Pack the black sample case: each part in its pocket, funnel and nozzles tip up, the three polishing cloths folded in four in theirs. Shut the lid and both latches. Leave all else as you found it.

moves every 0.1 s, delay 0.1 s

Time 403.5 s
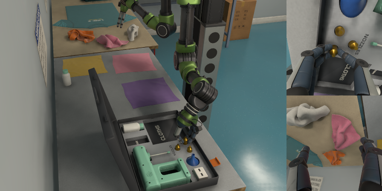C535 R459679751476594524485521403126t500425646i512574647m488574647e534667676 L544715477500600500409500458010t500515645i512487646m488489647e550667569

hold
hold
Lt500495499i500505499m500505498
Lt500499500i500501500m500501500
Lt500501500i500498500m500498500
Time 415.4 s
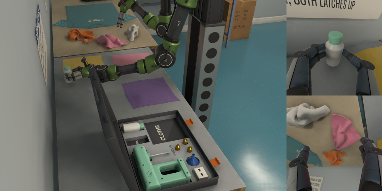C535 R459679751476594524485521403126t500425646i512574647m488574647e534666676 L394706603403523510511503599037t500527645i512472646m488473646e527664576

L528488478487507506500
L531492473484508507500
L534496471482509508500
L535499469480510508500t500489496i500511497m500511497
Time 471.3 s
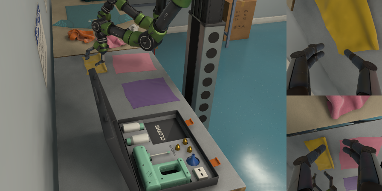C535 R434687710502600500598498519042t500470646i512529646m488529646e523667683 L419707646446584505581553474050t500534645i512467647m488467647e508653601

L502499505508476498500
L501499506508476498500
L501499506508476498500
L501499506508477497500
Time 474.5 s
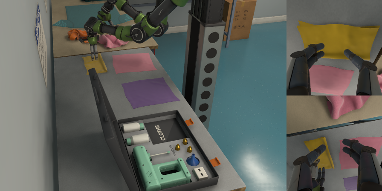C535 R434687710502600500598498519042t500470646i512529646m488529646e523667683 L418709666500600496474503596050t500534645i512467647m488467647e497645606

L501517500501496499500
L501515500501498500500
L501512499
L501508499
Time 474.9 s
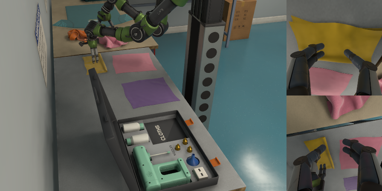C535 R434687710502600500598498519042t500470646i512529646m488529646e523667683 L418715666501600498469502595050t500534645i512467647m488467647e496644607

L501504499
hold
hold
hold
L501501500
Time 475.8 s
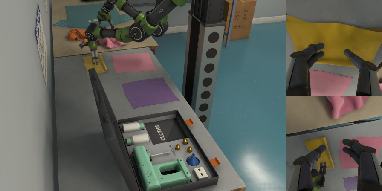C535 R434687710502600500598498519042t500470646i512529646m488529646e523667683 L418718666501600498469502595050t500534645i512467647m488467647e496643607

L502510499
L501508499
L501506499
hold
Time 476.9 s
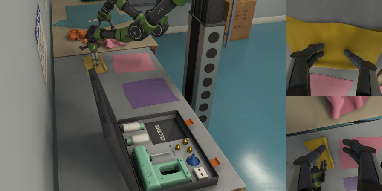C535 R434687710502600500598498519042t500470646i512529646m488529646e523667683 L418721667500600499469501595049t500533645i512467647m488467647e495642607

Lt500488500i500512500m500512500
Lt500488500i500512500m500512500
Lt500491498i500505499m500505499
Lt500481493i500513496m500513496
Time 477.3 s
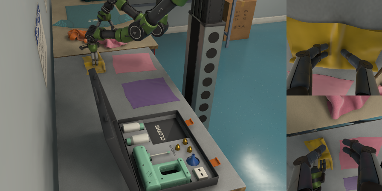C535 R434687710502600500598498519042t500470646i512529646m488529646e523667683 L418721667500600499469501595029t500524646i512478647m488478647e495642607

Lt500473488i500520493m500520493
hold
Lt500489495
Lt500498501i500504499m500505499
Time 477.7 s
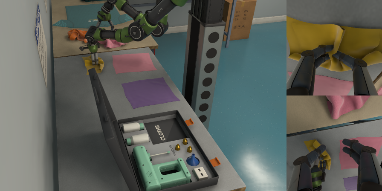C535 R434687710502600500598498519042t500470646i512529646m488529646e523667683 L418722666501600498469502595000t500504638i512492642m488492642e495642607

Lt500502503i500501501m500501501
Lt500505504i500499502m500499502
Lt500506504i500498502m500498502
Lt500505503
Lt500504502i500497501m500497501
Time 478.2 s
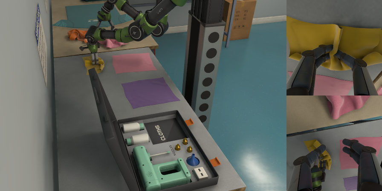C535 R434687710502600500598498519042t500470646i512529646m488529646e523667683 L418722666501600498469502595000t500508642i512491644m488491644e495642607

Lt500510503i500491502m500491502
Lt500520503i500481502m500481502
Lt500524502i500477502m500477502
Lt500522501i500480501m500479501
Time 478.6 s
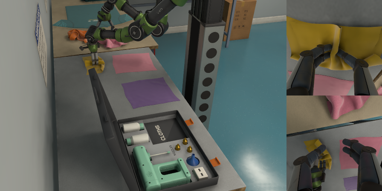C535 R434687710502600500598498519042t500470646i512529646m488529646e523667683 L418721666500600498469502595015t500516644i512483646m488484646e495642607

Lt500518500i500485500m500484500
Lt500514500i500489499m500489499
Lt500510500m500492499
Li500495499
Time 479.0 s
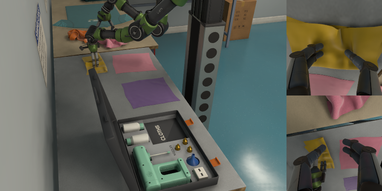C535 R434687710502600500598498519042t500470646i512529646m488529646e523667683 L418721666500600499469502595057t500537645i512463646m488463646e495642607

Lt500491500i500508500m500508500
Lt500479496i500518498m500518498
Lt500470492i500524496m500525496
Lt500475493i500520496m500520496
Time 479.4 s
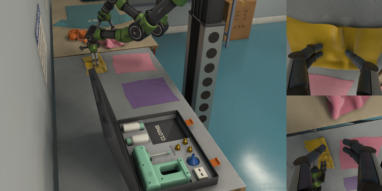C535 R434687710502600500598498519042t500470646i512529646m488529646e523667683 L418721667500600499469501595048t500532644i512467646m488467646e495642607

Lt500489498i500512499m500512499
Lt500500503i500504501m500504501
Lt500505504i500500502m500500502
Lt500505504i500498502m500498502
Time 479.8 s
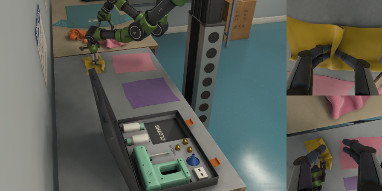C535 R434687710502600500598498519042t500470646i512529646m488529646e523667683 L418722666501600498469502595008t500510640i512486643m488485643e495642607

hold
Lt500503502
Li500498501m500498501
hold
Lt500503501i500498501m500498501
hold
L502499499t500503502i500498501m500498501
Lt500503502
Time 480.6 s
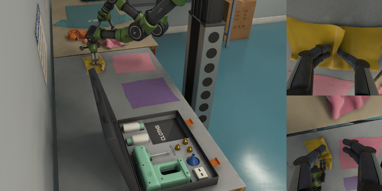C535 R434687710502600500598498519042t500470646i512529646m488529646e523667683 L418721666501600498469502595015t500516644i512484645m488483645e495642607

L502499499m500498501
hold
L501499499
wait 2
Lt500503501i500498501m500498501
Lt500510501i500491501m500491501
Lt500518501i500484501m500484501
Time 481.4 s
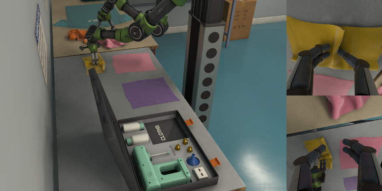C535 R434687710502600500598498519042t500470646i512529646m488529646e523667683 L418721666501600498469502595018t500517645i512482646m488482646e495642607

Lt500519500i500483500m500483500
Lt500517500m500486499
Lt500512500m500490499
Lt500509500m500497500
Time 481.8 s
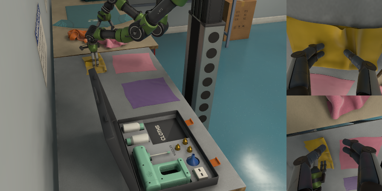C535 R434687710502600500598498519042t500470646i512529646m488529646e523667683 L418721666501600498469502595053t500535645i512466647m488465647e495642607

hold
Lt500502500i500501500m500501500
Lt500491499i500506499m500506499
Lt500482497i500512498m500512498
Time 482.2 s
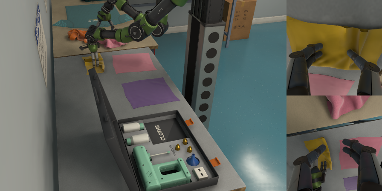C535 R434687710502600500598498519042t500470646i512529646m488529646e523667683 L418721666501600498469502595062t500542645i512464647m488462647e495643607

Lt500476495i500517497m500516497
Lt500484497i500512498m500512498
Lt500509503i500492502m500494502
Lt500518504i500485502m500487502
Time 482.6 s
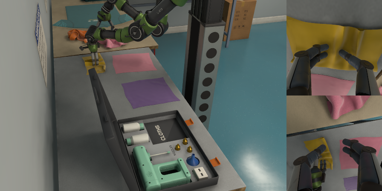C535 R434687710502600500598498519042t500470646i512529646m488529646e523667683 L418721666501600498469502595025t500520642i512479644m488477644e495642607

Li500486502
Lt500510501
Lt500506500
Lt500505500
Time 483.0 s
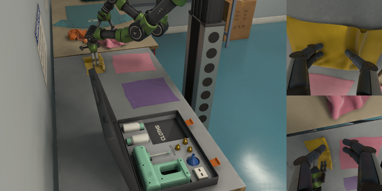C535 R434687710502600500598498519042t500470646i512529646m488529646e523667683 L418721666501600498469502595056t500537645i512464647m488464646e495642607

hold
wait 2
R501496501 L502498500t500494501i500505500m500505501
R501492504 L501496500t500490501
R500485508 L501494500t500495500i500505500m500505500
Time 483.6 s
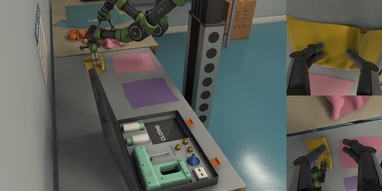C535 R434687710502600500598498519042t500470646i512529646m488529646e523667683 L418721666501600498469502595055t500537646i512466647m488465647e495643607

R500477513 L501491499t500494500i500505500m500505500
R500469518 L501488499t500492498i500506499m500506499
R499463521 L501487499t500479493i500516496m500516496
R499460524 L501487501t500494498i500505499m500505499
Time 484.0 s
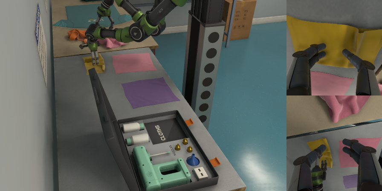C535 R433680714502600500598498519042t500470646i512529646m488529646e519667685 L418718666501600498469502595038t500527645i512472646m488472646e496643607

R499458525 L500488504499500500500t500506502i500497501m500497501
R499457525 L499489508
R500457525 L497491511499501500500
R500461522 L497494513498501499500
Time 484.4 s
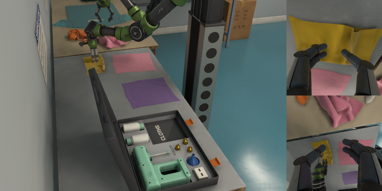C535 R433667722501600500598499519042t500470646i512529646m488529646e509665691 L418715668501600498469502595038t500528645i512473646m488473646e496643607

R500466519 L496495515
R500474514 L497497513499501500500
R500481510 L498497509499501500500
R501489505 L500498505
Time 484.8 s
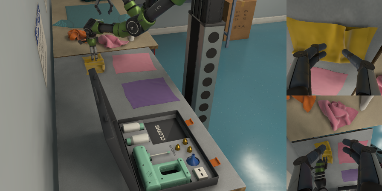C535 R432657729502600500598498519042t500470646i512529646m488529646e500662698 L416714672502600496470504595040t500529646i512472647m488472647e492637612

hold
hold
hold
hold
hold
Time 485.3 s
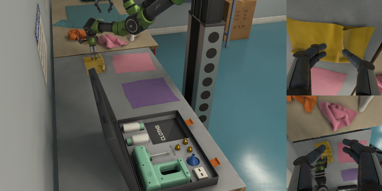C535 R432655730502600500598498519042t500470646i512529646m488529646e498661700 L416714674502600495470505595040t500529646i512472647m488472647e491636613

R501502500 L501498499
R501505499e499506500 Le500506500
R502509499e499510501 L501498499e501512499
R502512499e498514501 Le502518499
R501515499e498517501 Le502520499
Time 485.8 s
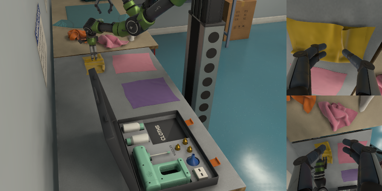C535 R432657730502600500598498519042t500470646i512529646m488529646e498663700 L416713673501600495470505595040t500529646i512472647m488472647e491637613

R501518499e499520501 Le502523499
R501521499e499522501 Le502525499
R501524499e499525500 Le501527499
R501526499e499527500 Le501528499
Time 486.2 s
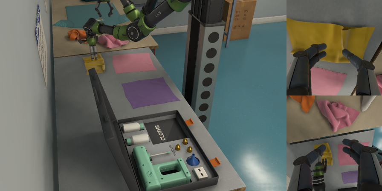C535 R432663730502600500598498519042t500470646i512529646m488529646e498669700 L416713674501600495470505595040t500529646i512472647m488472647e492645612

R502527500e499528500 Le500528500
R502528500e500528500 Le499527500
R502528500e500528500 Le499526501
R501528499e500528500 Le498526501
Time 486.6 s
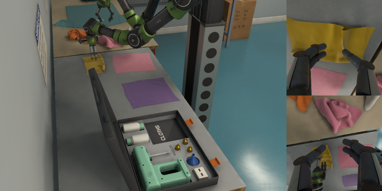C535 R432672730502600500598498519042t500470646i512529646m488529646e498677700 L416713674501600496470505595040t500529646i512472647m488472647e493654612

R501527499e499528500 Le497525502
R501525499e498527501 Le497524502
R501523499e498525501 Le497522502
R501520499e498522501 Le497519502
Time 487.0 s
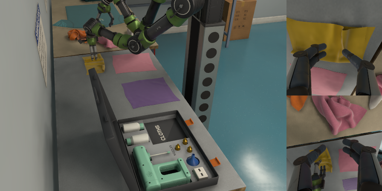C535 R432681730502600500598498519042t500470646i512529646m488529646e498686700 L416713673501600495470505595040t500529646i512472647m488472647e493663612

R501518499e499519500 Le497515502
R501515499e499516500 Le497512502
R501511499e500512500 L501500499
R502507499e500508500
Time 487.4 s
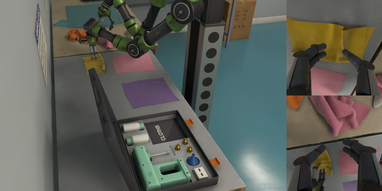C535 R432687730502600500598498519042t500470646i512529646m488529646e498693700 L416713673501600495470505595040t500529646i512472647m488472647e492669612

hold
hold
hold
L500500503
L499500508
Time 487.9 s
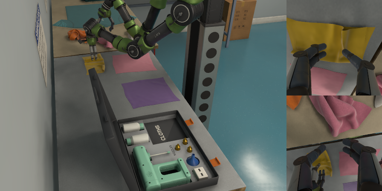C535 R432688730502600500598498519042t500470646i512529646m488529646e498695700 L416713673501600495470505595040t500529646i512472647m488472647e492671612

L496501516
L493501523
L491502529
L490503531
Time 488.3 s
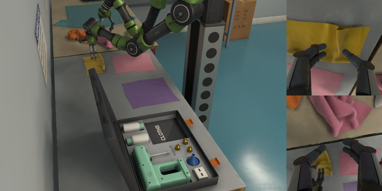C535 R432688730502600500598498519042t500470646i512529646m488529646e498695700 L414714678502600495470505595040t500529646i512472647m488472647e490667615

L491504529
L493506526
L496508518
L498510511
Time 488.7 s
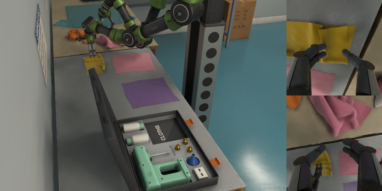C535 R432688730502600500598498519042t500470646i512529646m488529646e498695700 L411716687502600495470505595040t500529646i512472647m488472647e485656622

L500510505
L501508502
hold
hold
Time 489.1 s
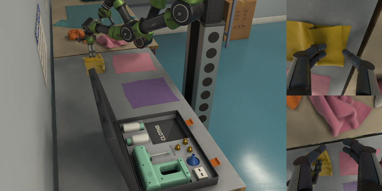C535 R432688730502600500598498519042t500470646i512529646m488529646e498695700 L410719690502600495470505595040t500529646i512472647m488472647e483651624

hold
hold
L501500499
L501501499
L501502499
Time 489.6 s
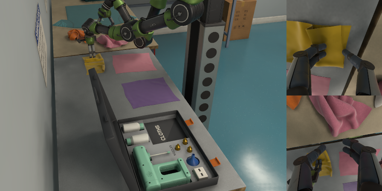C535 R432688730502600500598498519042t500470646i512529646m488529646e498695700 L410720691502600495470505595040t500529646i512472647m488472647e483651625

L502503499
L502503499
L502503499
hold
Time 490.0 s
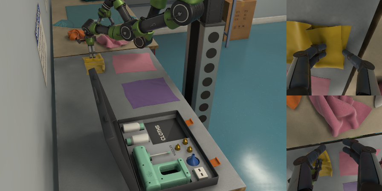C535 R432688730502600500598498519042t500470646i512529646m488529646e498695700 L410721691501600495470505595039t500529645i512472647m488472647e483650625

hold
R500500500
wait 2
Lt500502500
R501499499 Lt500497500i500504500m500504500
Lt500496500i500505500m500505500
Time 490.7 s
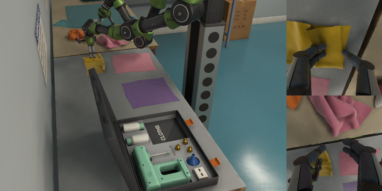C535 R432688730502600500598498519042t500470646i512529646m488529646e498695700 L410721691501600496470504595039t500528645i512472647m488472647e482649625

L503502497i500505500m500505500
Lt500496500i500505500m500505500
L503502496t500501500i500505500m500505500
Li500505500m500505500
